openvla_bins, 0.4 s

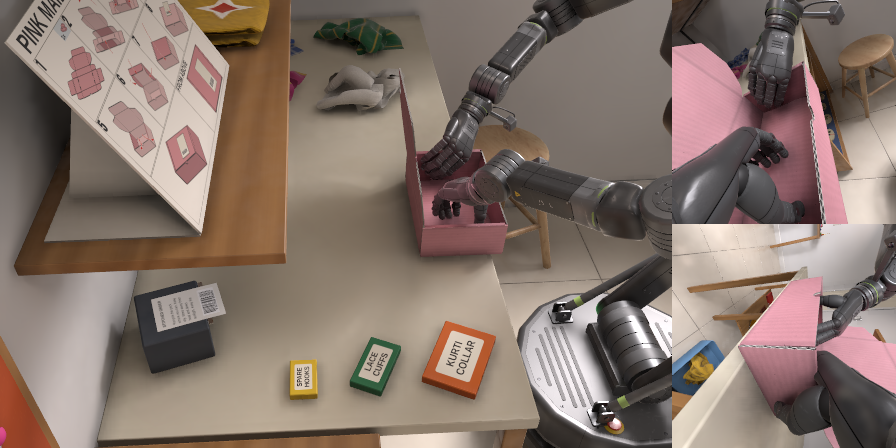R 212 -119 1524, -68 57 46, 1 63 -77, 4, tips 14 40 123, 22 58 125, 4 60 124, -13 61 121, -27 61 110. L 257 -4 1393, 2 75 66, 43 59 -68, 59, tips 15 -9 124, 21 -83 126, 4 -84 125, -13 -85 122, -28 -87 109. Base. Camera 1750, -2 -75 -66

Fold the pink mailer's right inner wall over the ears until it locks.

128 129 127 127 128 129 1 127 128 127 128 127 128 128 128 128 128 128 128 127 127 128 128 129 127 128 128 128 158 128 128 128 128 128 128 128 128 128 128 128 128 128 128 128 162 174 111
